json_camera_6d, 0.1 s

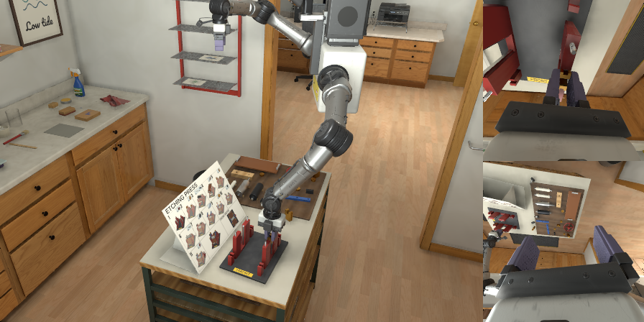R -100 -547 1922, -1 86 50, 5 -50 86, 94. L 116 292 1605, -1 86 51, 90 22 -37, 16. Base. Camera 1195, 1 -86 -50
{"right": {"position": [-0.100, -0.547, 1.922], "rotation": [-0.999, -0.036, 0.041, 0.054, -0.502, 0.863], "gripper": 0.094}, "left": {"position": [0.116, 0.292, 1.605], "rotation": [0.430, -0.456, 0.779, 0.903, 0.223, -0.367], "gripper": 0.016}, "base": [0.000, 0.000, 0.000]}

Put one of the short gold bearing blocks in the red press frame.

{"right": {"position": [-0.100, -0.547, 1.921], "rotation": [-0.999, -0.035, 0.041, 0.053, -0.502, 0.863], "gripper": 0.094}, "left": {"position": [0.116, 0.295, 1.605], "rotation": [0.430, -0.457, 0.778, 0.903, 0.223, -0.368], "gripper": 0.000}, "base": [0.000, 0.000, 0.000]}
